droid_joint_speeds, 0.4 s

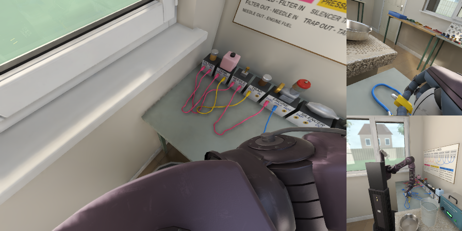R joints 30 126 -119 125 -95 55 37, -142 -438 55, -34 -24 -91, -77 63 12, 3, tips 15 28 90, 16 49 91, 5 38 53, -8 36 46, -19 35 42. Torso joints 640. Base. Head -19 62. Camera 110 -25 522, 44 -15 -88, -33 -94 0

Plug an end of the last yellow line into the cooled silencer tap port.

[0.09, 0.48, 0.37, -0.13, 0.94, 0.27, -0.70, 1.00, 0.003, 0.020, -0.016, 0.004, -0.017, -0.016, 0.000, 0.000, 0.000, 0.000, 0.000, 0.000, -0.001, 0.000, 0.003, -0.001, 0.000, 0.000, 0.000, 0.00, 0.00]
